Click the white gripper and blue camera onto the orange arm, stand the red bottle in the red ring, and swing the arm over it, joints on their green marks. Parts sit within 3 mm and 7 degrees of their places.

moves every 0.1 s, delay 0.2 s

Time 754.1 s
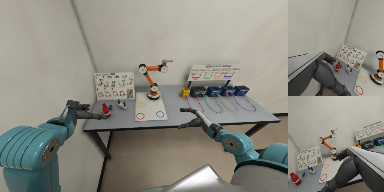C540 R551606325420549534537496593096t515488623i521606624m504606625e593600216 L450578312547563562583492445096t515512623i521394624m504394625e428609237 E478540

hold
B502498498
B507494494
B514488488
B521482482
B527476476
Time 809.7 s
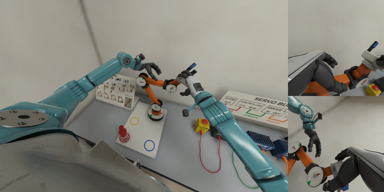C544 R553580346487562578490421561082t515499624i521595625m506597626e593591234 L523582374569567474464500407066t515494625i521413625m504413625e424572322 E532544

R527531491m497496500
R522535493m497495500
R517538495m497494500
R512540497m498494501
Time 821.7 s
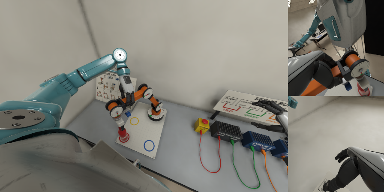C544 R630594309488558581491418557081t515499624i521595625m504595625e621572190 L476594330480596483437500577027t510473624i519432625m504431625e416563321 E532544

L492489491
L495494493
L498498496
L501502499
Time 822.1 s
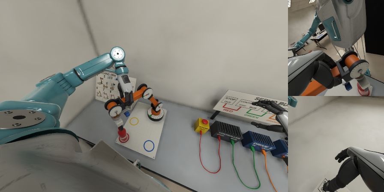C544 R630594309488558581491418557081t515499624i521595625m504595625e620572190 L475593329480597484436500577027t509473624i518432625m504431626e413562320 E532544

L503504501e507499504
L503504500
hold
hold
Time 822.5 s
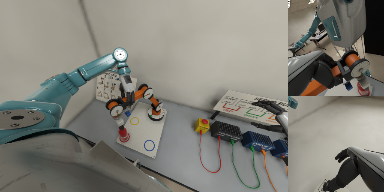C544 R630594310488558581491418557081t515499624i521595625m504595625e621572191 L477594331480596483437500578027t512473624i520432625m505431625e417563323 E532544

L502506500
L502508500
Lt505463484
hold
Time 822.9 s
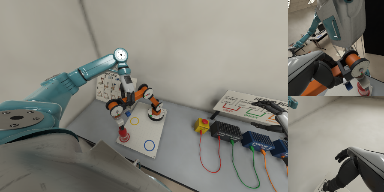C544 R630594310488558581491418557081t515499624i521595625m504595625e621572191 L477595331480596483438500578027t513474624i521432625m505432625e417563323 E532544

L504502499500499500500
L504500497500498500500
L504500497
hold
hold
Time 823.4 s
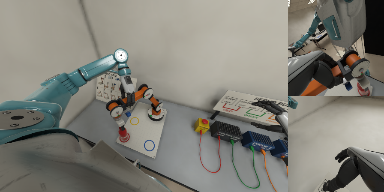C544 R631594310488558581491418557081t515499624i521595625m504595625e622572191 L477595331480596483437500578027t513474624i521432625m505432625e417563323 E532544

hold
L501500500t502480494i500513496m500506498
L500500501t500501500i500501500m500501500
L500500501500500500500i500499500m500499500
Lt500501500i500499500m500499500
Lt500501500i500498500m500498500
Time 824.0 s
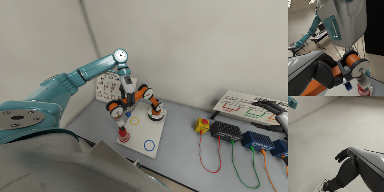C544 R630594310488558581491418557081t515499624i521595625m504595625e621572191 L477595331480596483437501577029t513475624i521431626m505431625e416563323 E532544

Lt500502500i500498500m500498500
Lt501509500i500492500m500492500
L500499500t502513500i500485499m499487499
L501495501t502514500i500483499m499486500
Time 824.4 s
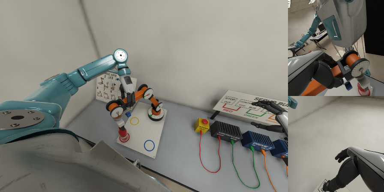C544 R630594310488558581491418557081t515499624i521595625m504595625e621572191 L477595331480596483437501577033t513477624i521429626m505428626e417563323 E532544

L502488502i501491500m499492500
L504481503i501499500m499498500e505492505
L505476504500498500500e505486507
L506471505500495500500e505485507
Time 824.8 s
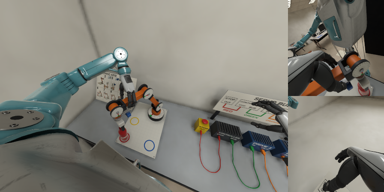C544 R630594310488558581491418557081t515499624i521595625m504595625e621572191 L478593331480596483437500577063t515491624i521412625m504414625e417562323 E532544

L507467506499492500500e504487505
L507465507499490500500
L507466507500489500500
L506474505500490500500
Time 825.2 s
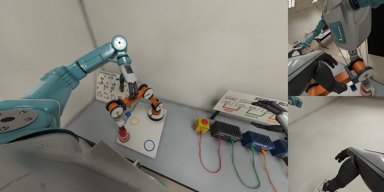C544 R630594310488558581491418557081t515499624i521595625m504595625e621572191 L480581333481596481432501573064t515493624i521414625m504414625e419556326 E532544

L504482503500493500500
L501491502
hold
L500500500
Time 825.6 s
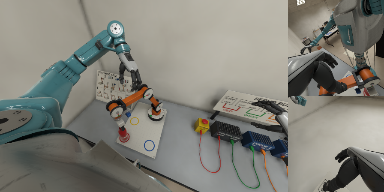C544 R630594310488558581491418557081t515499624i521595625m504595625e621572191 L483569335484596479422501563064t515493624i521414625m504414625e421552327 E532544

hold
hold
hold
L500501500
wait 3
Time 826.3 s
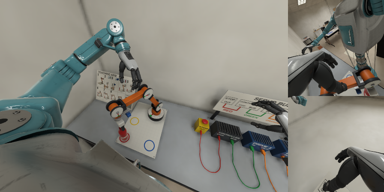C544 R630594310488558581491418557081t515499624i521595625m504595625e621572191 L483569335484596479422501563064t515493624i521414625m504414625e421552327 E532544

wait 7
L501500500
hold
hold
hold
hold
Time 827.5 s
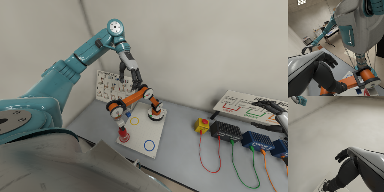C544 R630594310488558581491418557081t515499624i521595625m504595625e621572191 L483569335484596479422501563064t515493624i521414625m504414625e421553328 E532544

hold
hold
hold
hold
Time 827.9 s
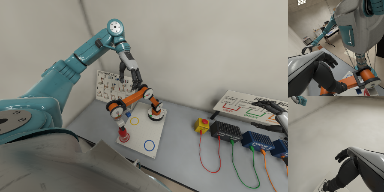C544 R630594310488558581491418557081t515499624i521595625m504595625e621572191 L483569335484596479422501563064t515493624i521414625m504414625e421553328 E532544

done
